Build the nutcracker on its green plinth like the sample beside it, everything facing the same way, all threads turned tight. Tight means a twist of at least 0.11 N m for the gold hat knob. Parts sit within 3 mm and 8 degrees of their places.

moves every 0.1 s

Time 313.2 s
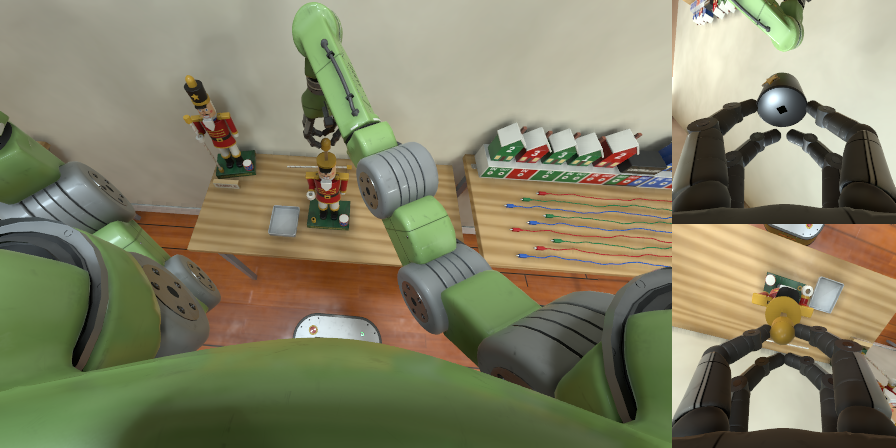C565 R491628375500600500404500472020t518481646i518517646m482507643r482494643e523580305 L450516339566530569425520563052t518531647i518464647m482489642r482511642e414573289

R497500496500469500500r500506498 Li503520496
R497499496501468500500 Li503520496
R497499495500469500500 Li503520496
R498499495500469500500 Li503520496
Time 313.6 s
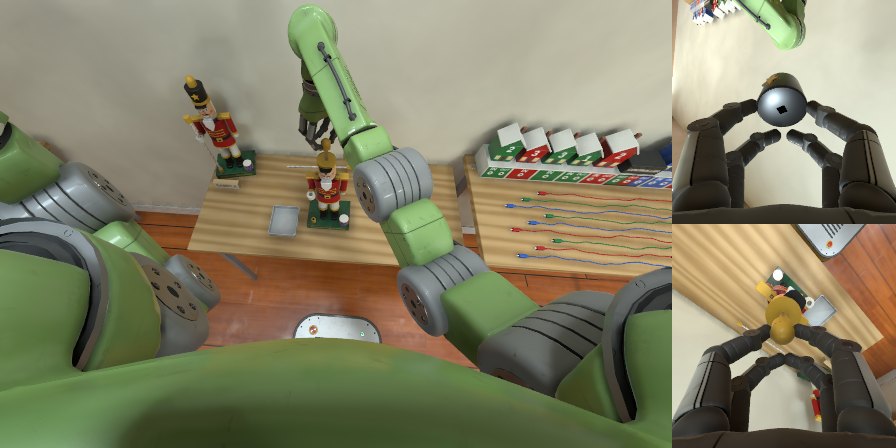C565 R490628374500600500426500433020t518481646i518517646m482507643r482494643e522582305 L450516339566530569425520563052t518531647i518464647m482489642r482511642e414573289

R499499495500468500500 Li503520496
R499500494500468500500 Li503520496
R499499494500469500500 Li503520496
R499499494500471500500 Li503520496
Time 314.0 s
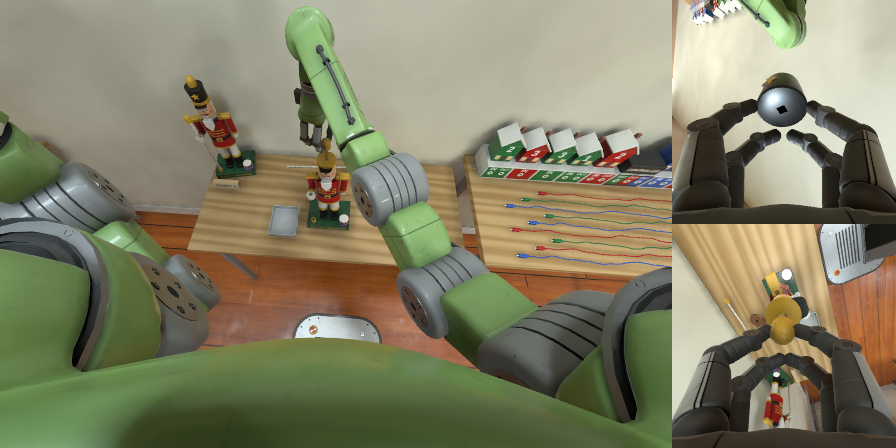C565 R489628372500600500463500407020t518481646i518517646m482507643r482494643e521585304 L450516339566530569425520563052t518531647i518464647m482489642r482511642e414573289

R500498496500481500500 Li503520496
R501497497 Li503520496
R501496498 Li503520496
R501496499 Li503520496
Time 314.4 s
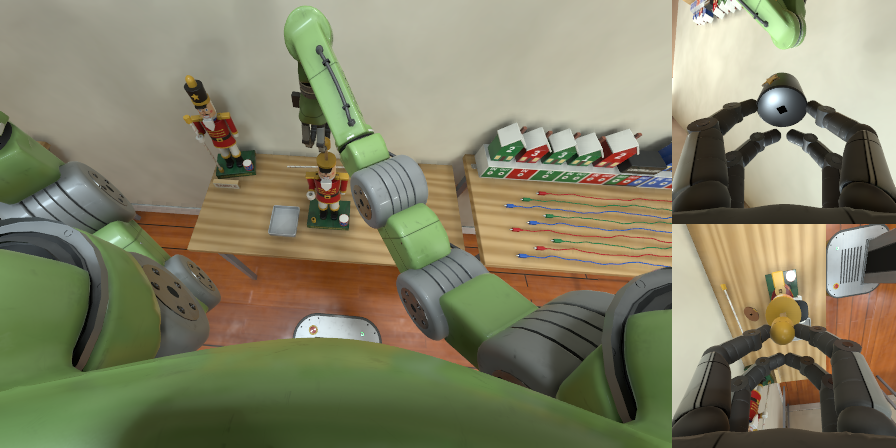C565 R488628371500600500479500402020t518481646i518517646m482507643r482494643e521585304 L450516339566530569425520563052t518531647i518464647m482489642r482511642e414573289

Li503520496
Li503520496
Li503520496
Li503520496
Li503520496
R501496498 Li503520496
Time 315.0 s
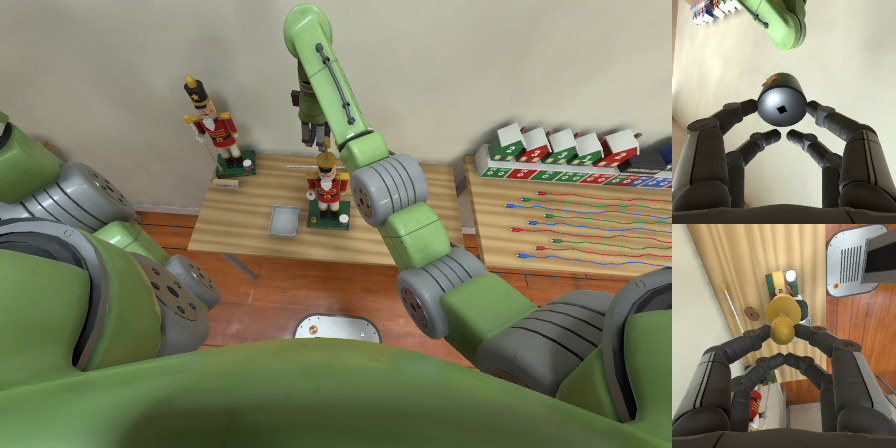C565 R488627371500600500479500402020t518481646i518517646m482507643r482494643e521585304 L450516339566530569425520563052t518531647i518464647m482489642r482511642e414573289

R501492498 Li503520496
R501490498 Li503520496
R502490498 L502501499i503520496
R504484498e502485501 L506509502500500499500i503520496
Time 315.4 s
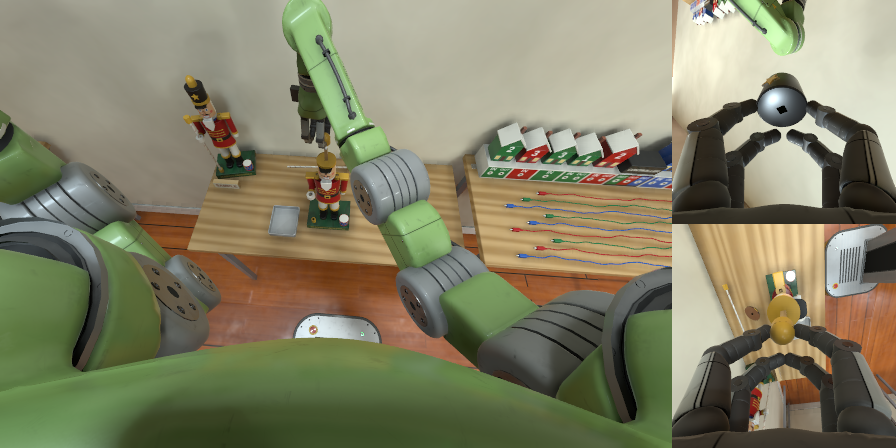C565 R488624371500600500479500402020t518481646i518517646m482507643r482494643e521583304 L450516339566530569425520563052t518531647i518464647m482489642r482511642e415573289

R510478498e505482500 L512520505499499499500i503520496
R529486496 L518534510497498498500i503520496
R549502495 L522544513496498498500i503520496
R561516494 L526550516494497498500i503520496
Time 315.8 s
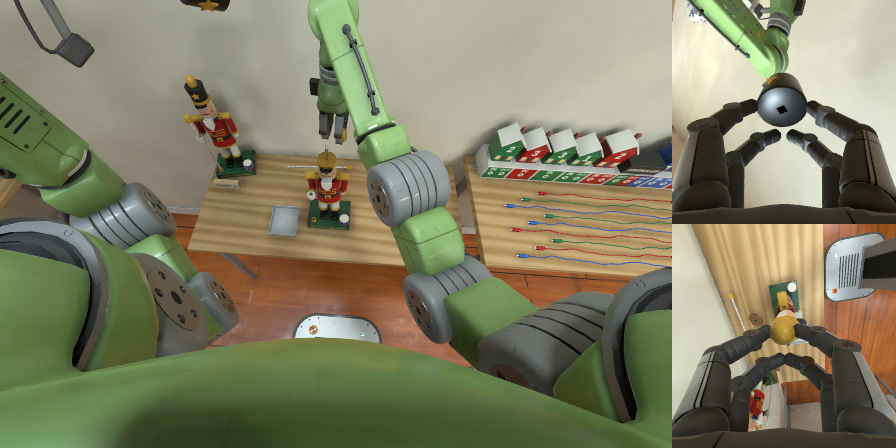C565 R502620370500600500479500402020t518481646i518517646m482507643r482494643e528580302 L457532344565530570424525560052t518531647i518464647m482489642r482511642e423586290

R563523494e532521486 L528553517492497499500i503520496e519524499
R562527493e517510493 L528554517490497502500i503520496e533534498
R560527494 L526555518489497504500i503520496
R557525494 L525554517487498506500i503520496
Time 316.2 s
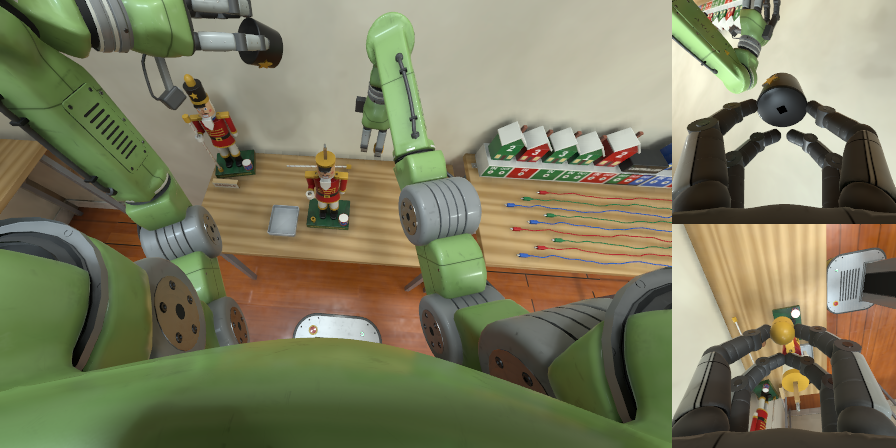C565 R527630369500600500479500402020t518481646i518517646m482507643r482494643e539587296 L467554352561542567421531553052t518531647i518464647m482489642r482511642e435600289

R553523494 L525554517485499509500i503520496
R541518495 L526553518484501513500i503520496
R529513496 L527553519484502516500i503520496e528496499
R515507498e506509500 L527553519484504519500i503520496
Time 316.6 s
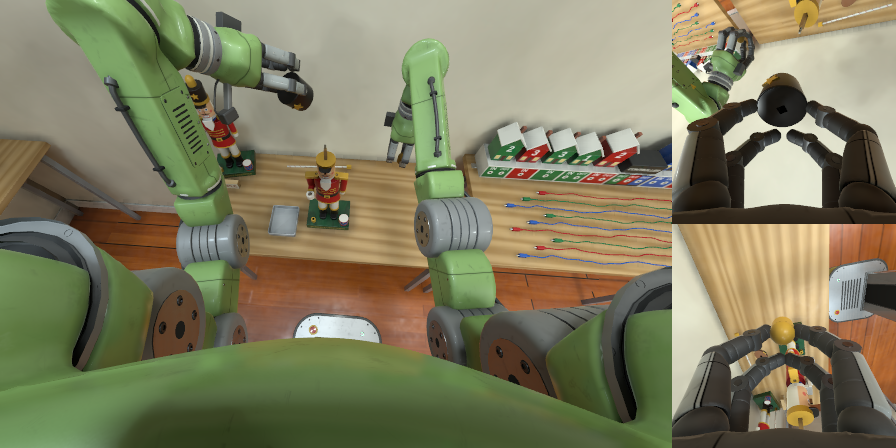C565 R542639367500600500479500402020t518481646i518517646m482507643r482494643e547595293 L478579360551567554416527547052t518531647i518464647m482489642r482511642e447604289

L527552519484506521500i503520496
L528552521485507523500i503520496
L528550522486509524500i503520496
L527547521488510524500i503520496
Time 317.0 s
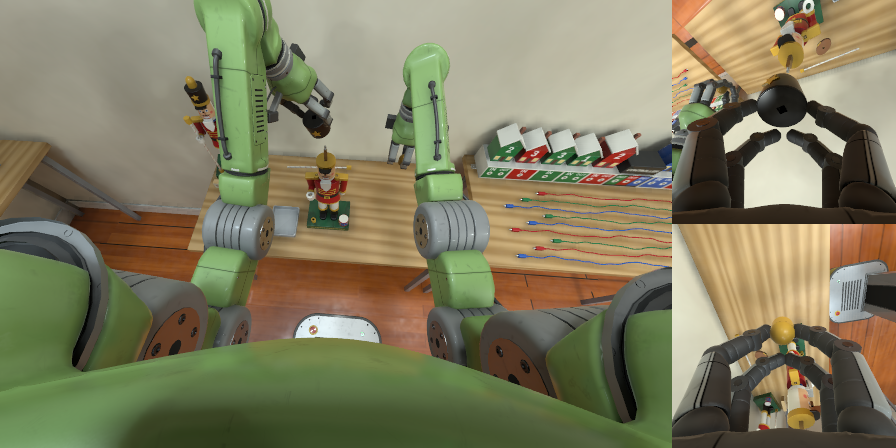C565 R543639367500600500479500402020t518481646i518517646m482507643r482494643e547597293 L489602369529591531416509553052t518531647i518464647m482489642r482511642e459600294

L525542518491510522500i503520496
R501499498 L517534511495507516500i503520496
L508526505497504509500i503520496
L501514500499502504500i503520496
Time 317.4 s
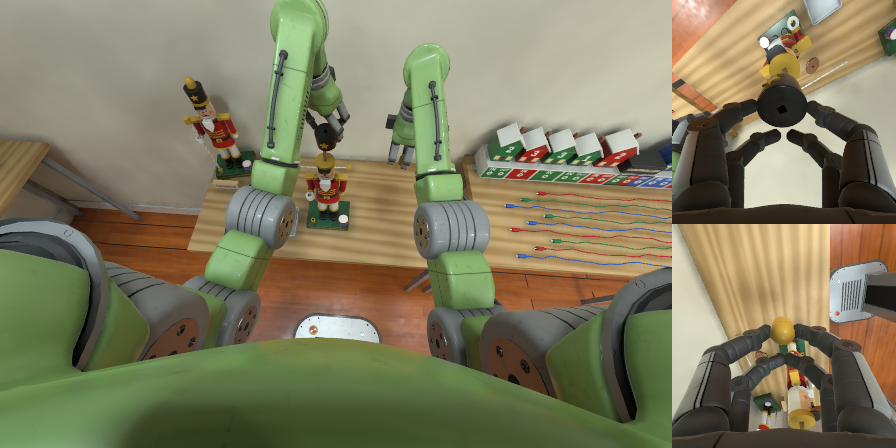C565 R543639367500600500479500402020t518481646i518517646m482507643r482494643e547597292 L494616373513597521420498560052t518531647i518464647m482489642r482511642e467599299

Li503520496
Li503520496
Li503520496
Li503520496
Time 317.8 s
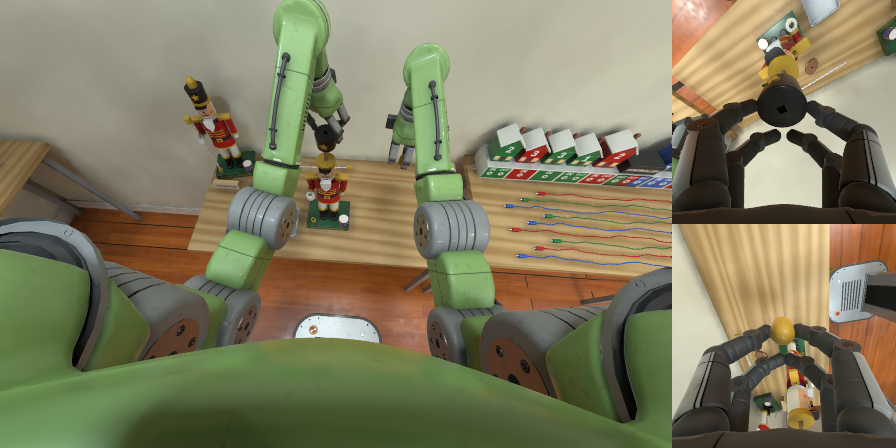C565 R543639367500600500479500402020t518481646i518517646m482507643r482494643e547597293 L494617373512597521421497561052t518531647i518464647m482489642r482511642e468600300

Li503520496
R500500499 L500499500i503520496
R499500499 Li503520496
R498499499 Li503520496
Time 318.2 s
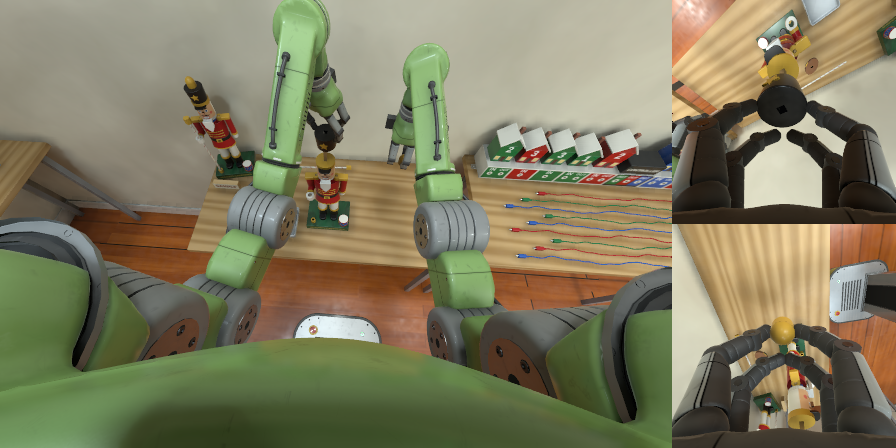C565 R543640367500600500479500402020t518481646i518517646m482507643r482494643e547597293 L494617373512597521421497561052t518531647i518464647m482489642r482511642e468600300

Li503520496
Li503520496
L499499499i503520496
L498500499499496501500i503520496
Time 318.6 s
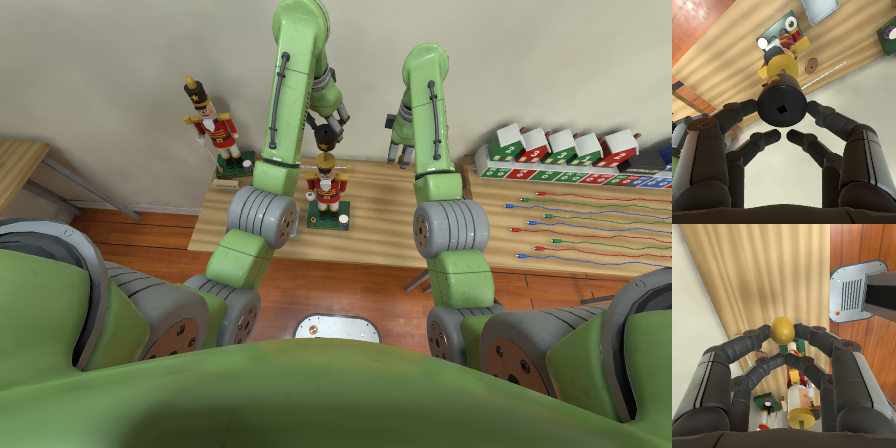C565 R542639367500600500479500402020t518481646i518517646m482507643r482494643e547597293 L494617374512597521421497561052t518531647i518464647m482489642r482511642e468600300

L496501500495491502500i504520496
L496502499494490502500i504520496
L498504499497494501500i504520496
L499506499i504520496
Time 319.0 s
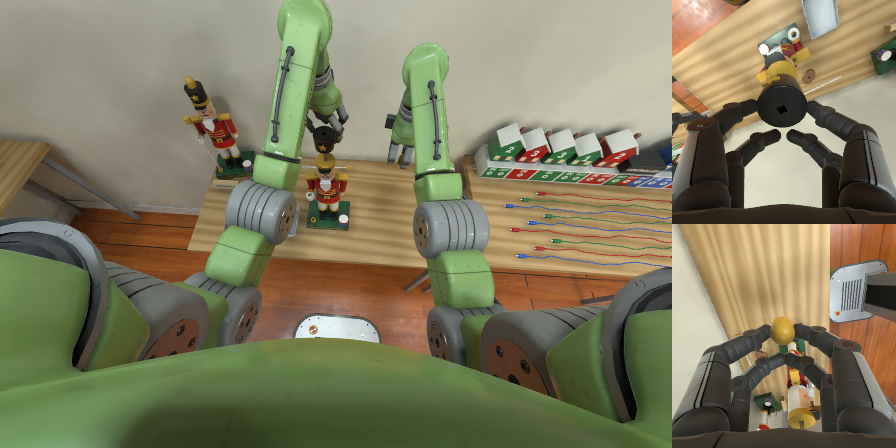C565 R542639367500600500479500402020t518481646i518517646m482507643r482494643e547597293 L493619374508598516414498552052t518531647i518464647m482489642r482511642e468597300

L500506498i504520496
L499506498i504520496
L500505498i504520496
L500505499i504520496
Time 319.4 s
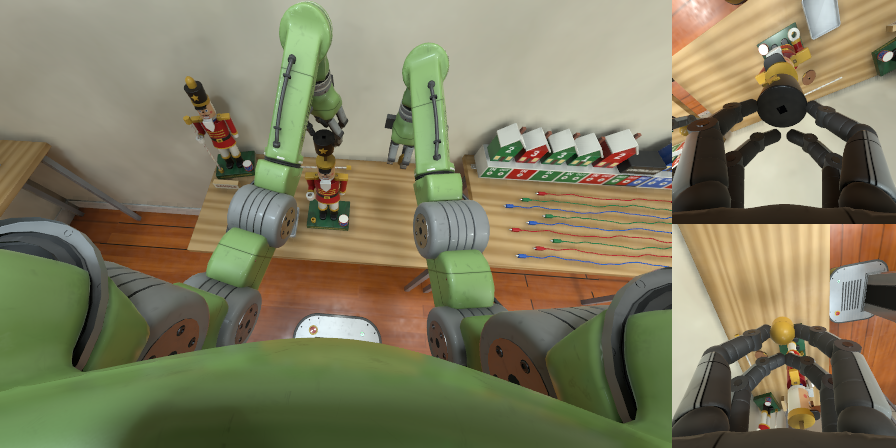C565 R542639367500600500479500402020t518481646i518517646m482507643r482494643e547597293 L493622374508598516414498552052t518531647i518464647m482489642r482511642e468600300

L500505499i504520496
L500506499i504520496
L499508498i504520496
L499511498500499500500i504520496
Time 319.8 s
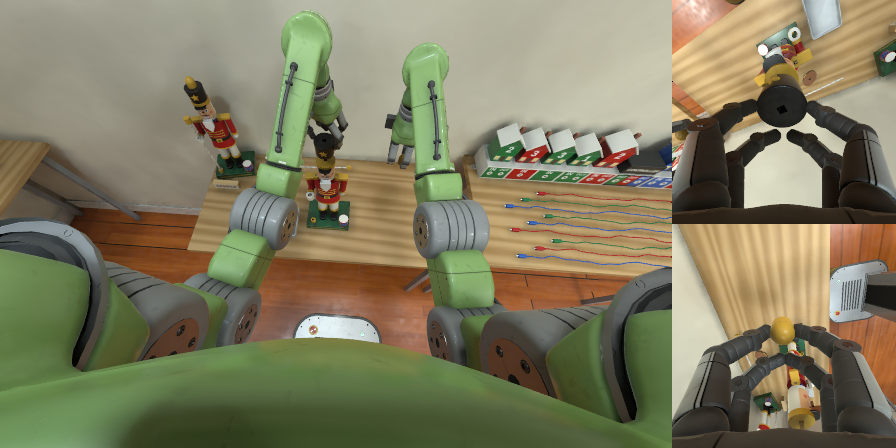C565 R542639367500600500479500402020t518481646i518517646m482507643r482494643e547597293 L493625374508598517414498552052t518531647i518464647m482489642r482511642e468602300

L499516499500497500500i504520496
L499517499500497500500i504520496
L500514499500498500500i504520496
L500509499i504520496
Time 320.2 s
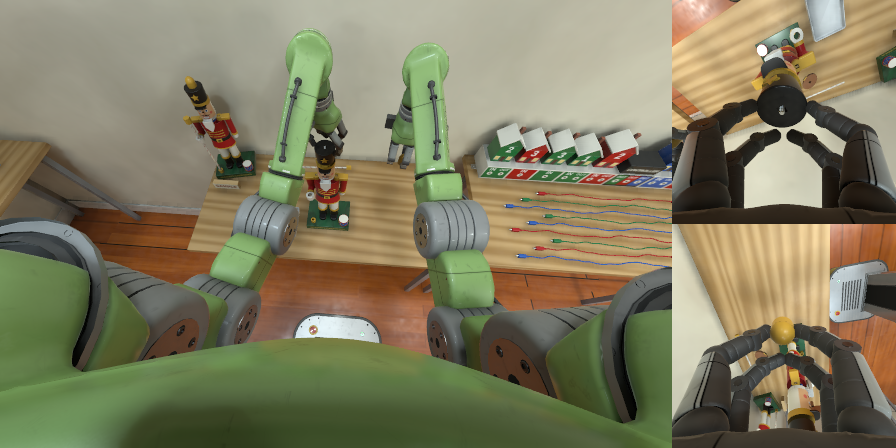C565 R542639367500600500479500402020t518481646i518517646m482507643r482494643e547597293 L493632374507598516413498549052t518531647i518464647m482489642r482511642e468607299

L499506498i504520496
L499503498i504520496
Li504520496
Li504520496
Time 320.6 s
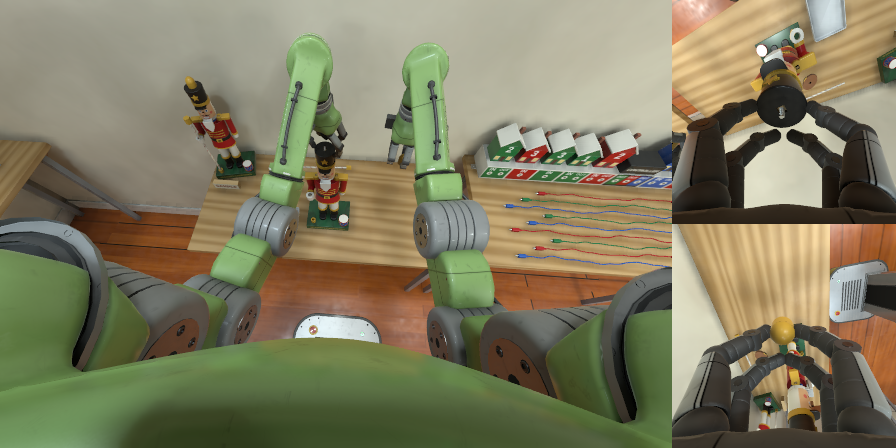C565 R542639367500600500479500402020t518481646i518517646m482507643r482494643e547597293 L493633374507598517413498548052t518531647i518464647m482489642r482511642e468608299

Li504520496
L500501499i504520496
Lt500493499i502510499
Lt500501500i500500501
Li500499500m500499500r500501500
Lt500502500i500499500m500498500r500502500
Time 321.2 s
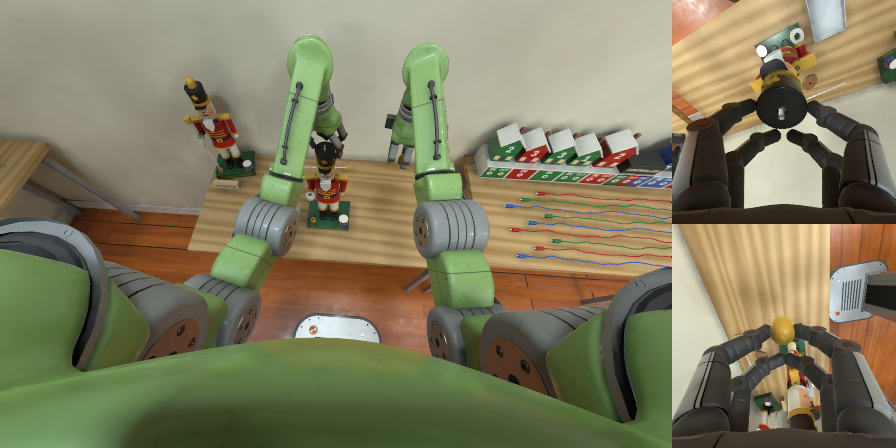C565 R542639367500600500479500402020t518481646i518517646m482507643r482494643e547597293 L493633374507598516413498548055t518533647i518462647m482489642r482511642e468609299

Lt500502500i500498499m500497500r500503500
Lt500503500i500498500m500496501r500504501
Lt500508500i500492500m500484503r500516503
Lt500512500i500488500m500473504r500527504
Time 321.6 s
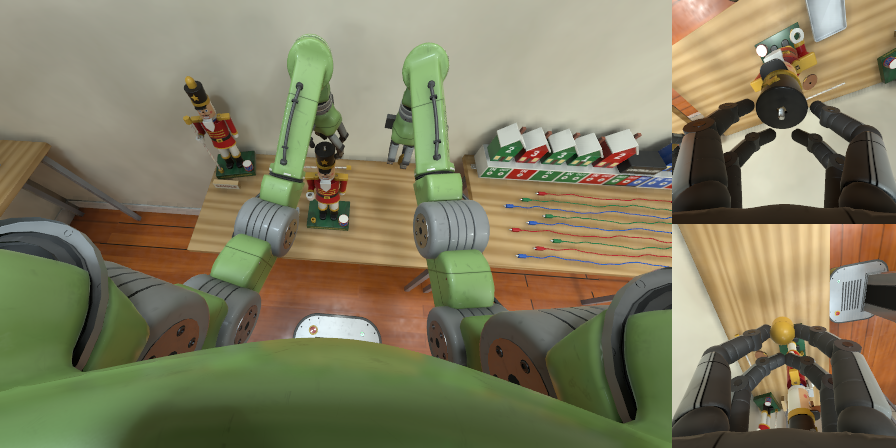C565 R542639367500600500479500402020t518481646i518517646m482507643r482494643e547597293 L493633374507598516413498548066t518539647i518457647m482479644r482521645e468609299

Lt500509500i500491500m500475503r500525503
Lt500503500i500496500m500483502r500517501
Li500501500
Li500503500m500496500
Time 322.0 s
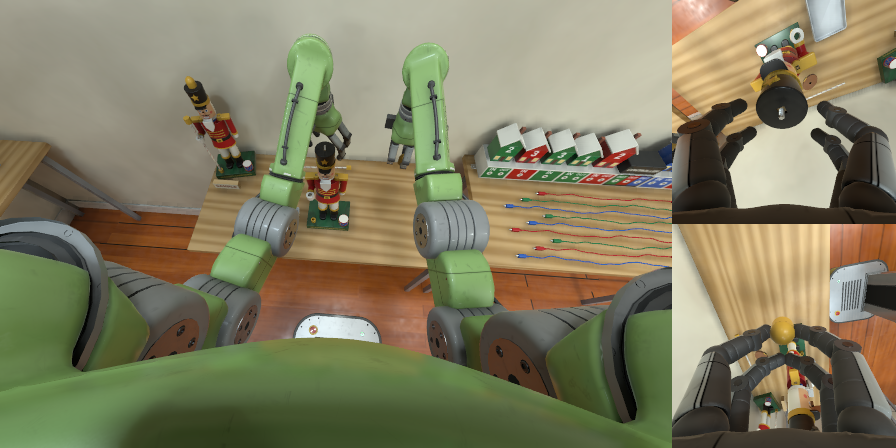C565 R542639367500600500479500402020t518481646i518517646m482507643r482494643e547597293 L493633374507598517413498548077t518544647i518452647m482457647r482543647e468609299

Li500504500r500502500
Li500504500
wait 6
L499499498
hold
hold
hold
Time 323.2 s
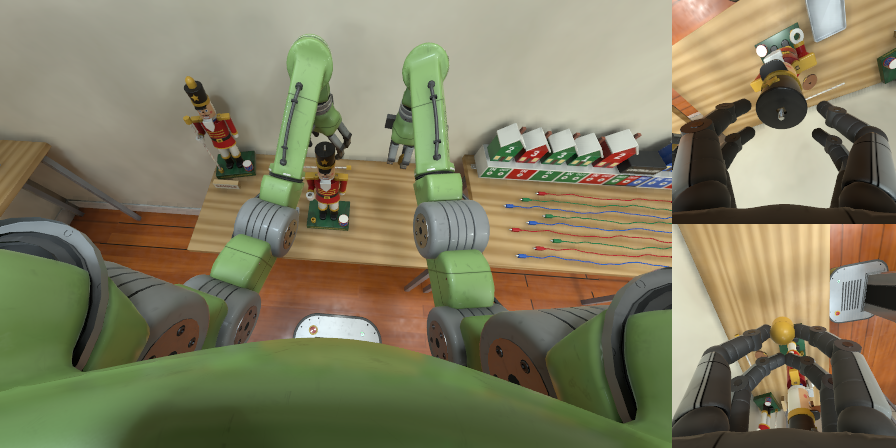C565 R542639367500600500479500402020t518481646i518517646m482507643r482494643e547597293 L493633374507598517413498548073t518544647i518455647m482456647r482544647e468609299

L498487496500500499500
L495473493501499497500
L489460489505498491500
L483452484508497484500
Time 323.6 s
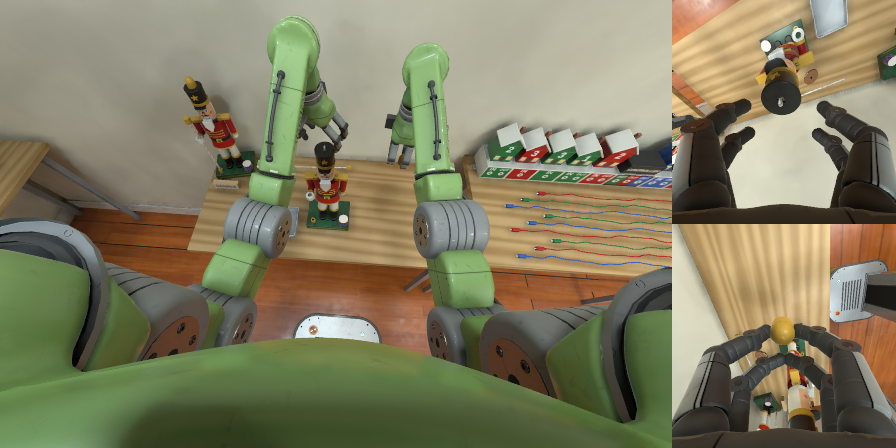C565 R542640367500600500479500402020t518481646i518517646m482507643r482494643e547597293 L491624371513597520412502547073t518544647i518455647m482456647r482544647e465604296

R499499498 L477446480511497480500
R497498498 L473444478514498479500
R489494499e499500502 L471444478516499479500e473498471
R478490501e491493504 L471445478518500480500t500498500i500502500m500503500r500497500e474503476
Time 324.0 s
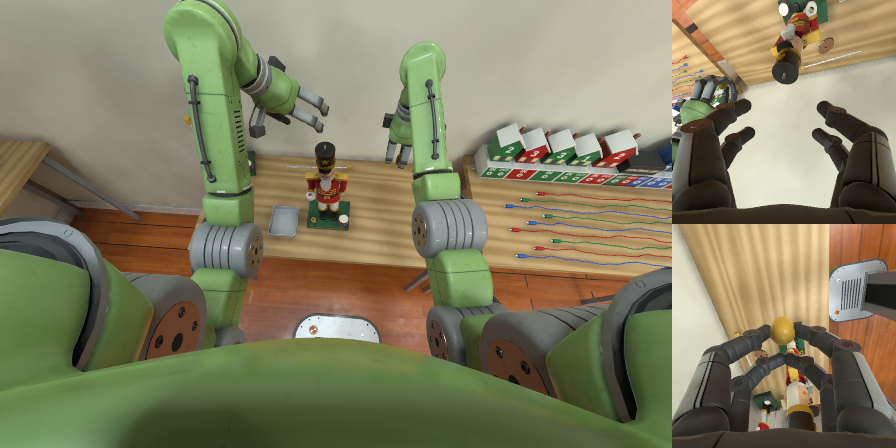C565 R540639368500600500479500402020t518481646i518517646m482507643r482494643e547597293 L480598363541581541414520547073t518544647i518455647m482456647r482544647e454603286

R464484502 L472445478520501482500t500492500i500508500m500508500r500492500e477508482
R454479503501499499500 L472446478522503485500t500488500i500511500m500512500r500488500
R445476503 L472445478523504489500t500488500i500512500m500512500r500488500
R441475503 L472445478523505492500t500488500i500512500m500512500r500488500
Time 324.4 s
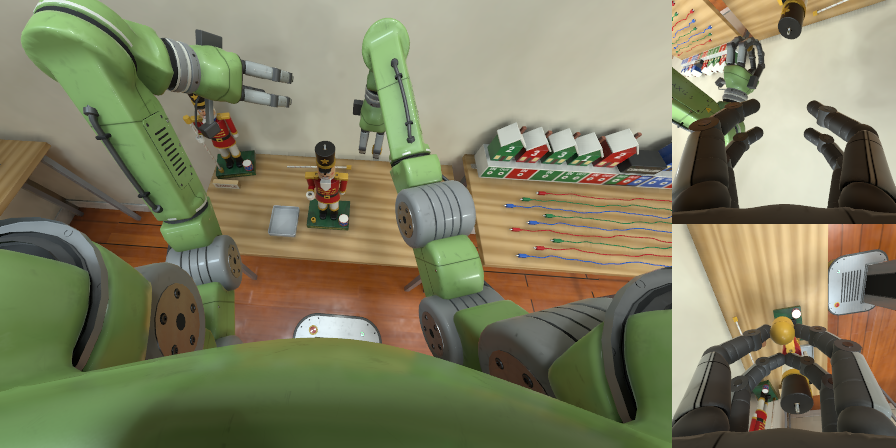C565 R520629369501600500480501402020t518481646i518517646m482507643r482494643e538589296 L469574355557555561420519557049t518531647i518467647m482468647r482532647e445605278

R440476503 L473445478523506495500t500487500i500513500m500512500r500488500
R441478503 L474445478522507499500t500495500m500508500r500492500
R443483502 L475444478520507502500t500495498i500507498m500507498r500493498
R450490502501500500500 L475445479518507505500t500497500i500503500m500502500r500498500
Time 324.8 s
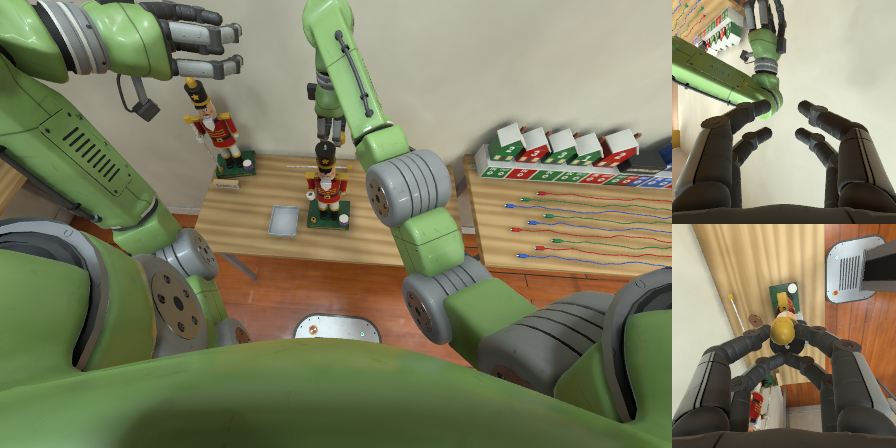C565 R495621371502600500480501402020t518481646i518517646m482507643r482494643e526579301 L458550346563535569426500568027t518522646i518478646m482479646r482521646e436601278

R466503501 L477448480516507506500t500497499i500503499m500503499r500498499
R483512500 L480452481513506507500t500495499i500509498m500508498r500492498
R496511499 L485462485509504506500t500499500i500501500m500500501r500500501
L491472489506503505500t500496499i500505499m500504499r500495499
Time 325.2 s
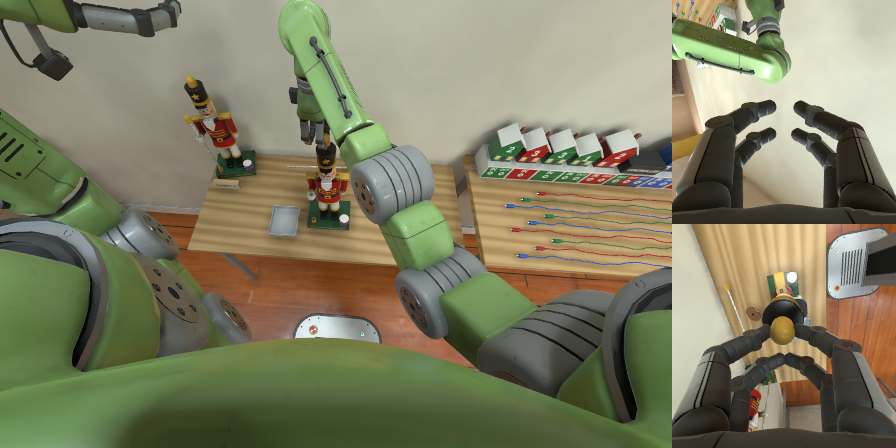C565 R488625371502600501480501402020t518481646i518517646m482507643r482494643e521579303 L450533340566530569433483572019t518518646i518483646m482482646r482518646e425588280

R503500498i500483493 L496485493t500502501i500497501m500498501r500502501
Li500498501r500501501
Lt500502501
hold
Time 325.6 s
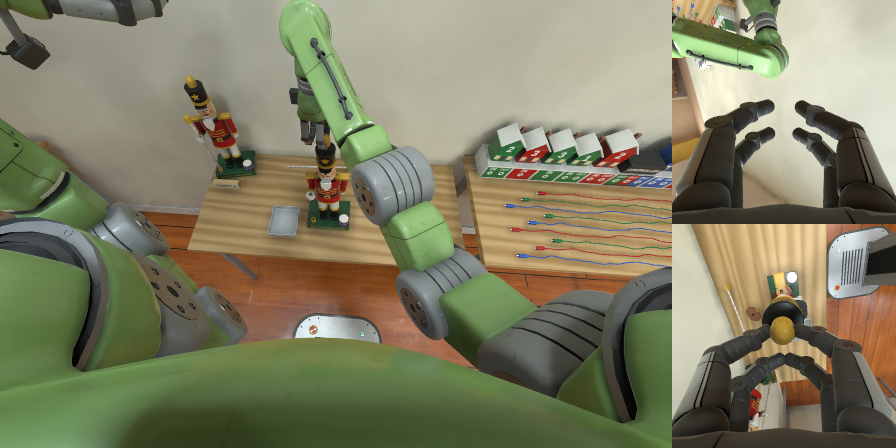C565 R488625371502600501480501402020t518481646i518517646m482507643r482494643e521579303 L449530339566530569434480572022t518519646i518481646m482482646r482519647e422585280

L501499499
hold
R502498498
hold
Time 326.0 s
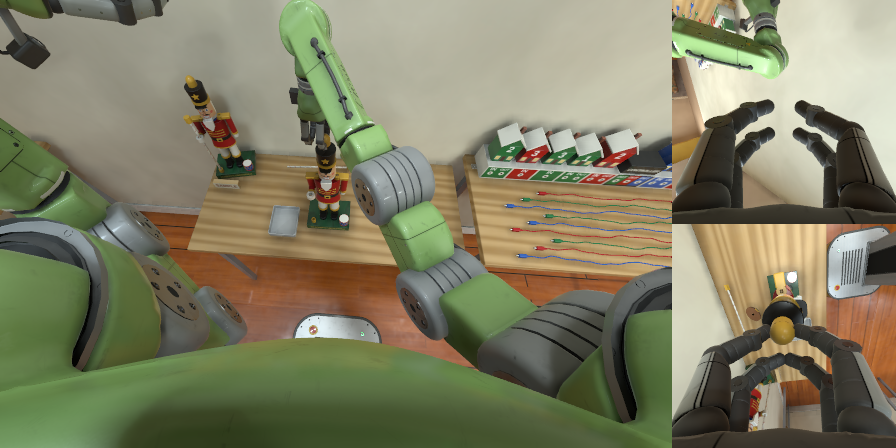C565 R488625371502600501480501402020t518481646i518517646m482507643r482494643e521579303 L449530339566530569433480572022t518519646i518481647m482482646r482519647e422585280

hold
hold
hold
R501502498499500499500e497504503 Le495502506
R500505498499500497500e495505505
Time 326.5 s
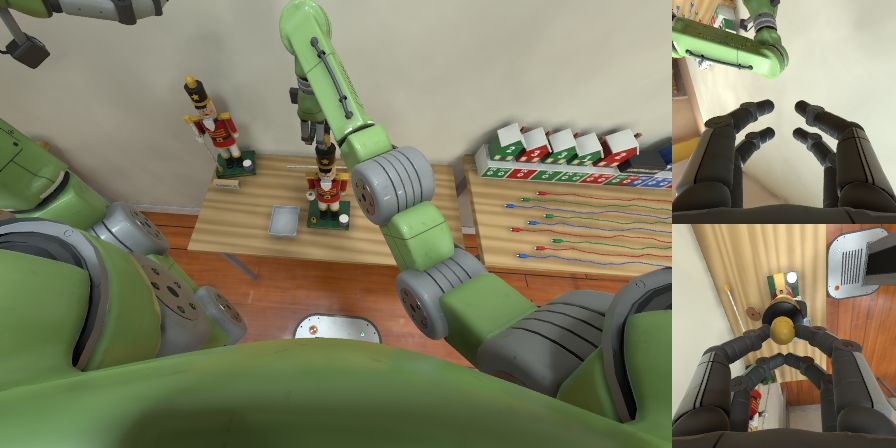C565 R488625371502600501480501402020t518481646i518517646m482507643r482494643e521579303 L449530339566530569433481572022t518519646i518481647m482482646r482519647e422585281

R500505499e496504503
R500502499e498503502
R502504498e500505501
R502504498e500505502 Le501501501
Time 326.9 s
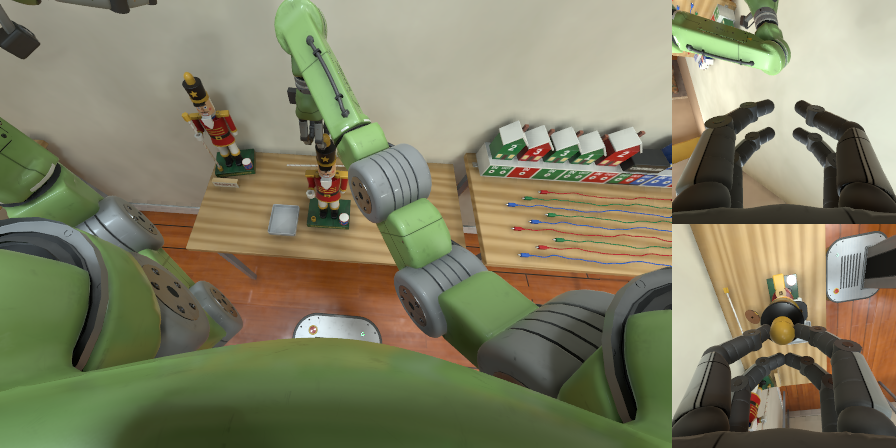C565 R488625371505600500480501402020t518481646i518517646m482507643r482494643e520579303 L449527339566530569433481572022t518519646i518481647m482482646r482519647e421583282

hold
hold
hold
hold
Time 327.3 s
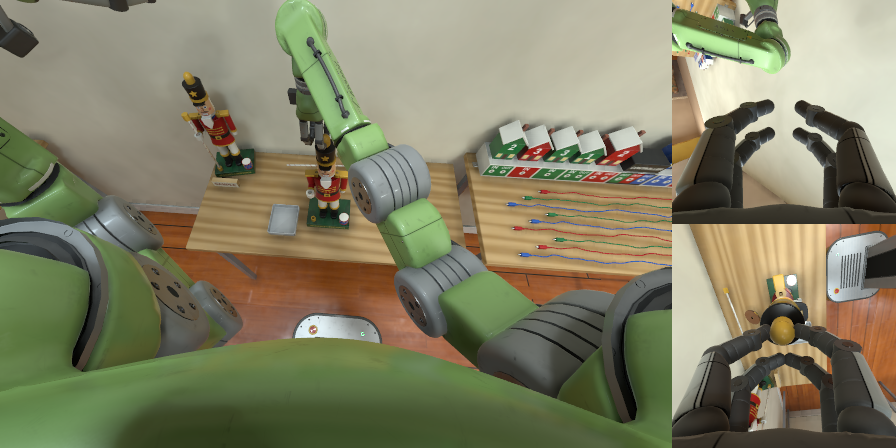C565 R488625371504600500480501402020t518481646i518517646m482507643r482494643e520579304 L449527339566530569433480572022t518519646i518481647m482482646r482519647e421583282

R501502498500500499500
R501504498500500498500
R501504498
R500503498
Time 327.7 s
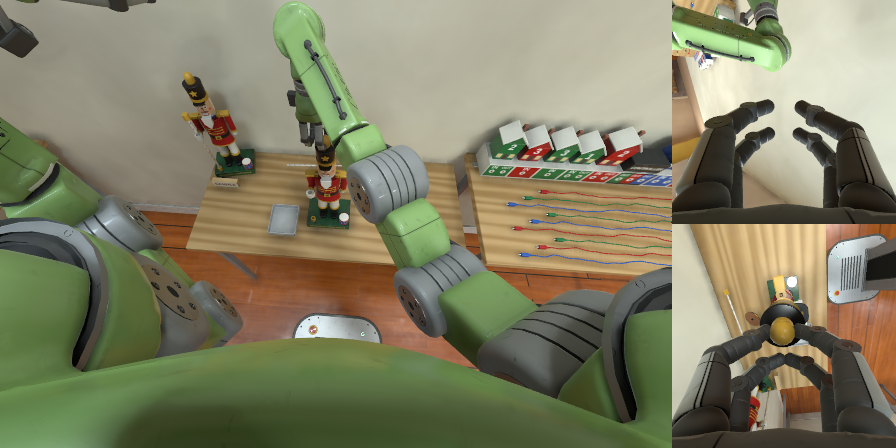C565 R488626371506600500480501402020t518481646i518517646m482507643r482494643e519580304 L449527339566530569433480572022t518519646i518481647m482482646r482519647e421583282

R501503498
R501502499500502500500
R502502501500513500500
R502502502500525500500
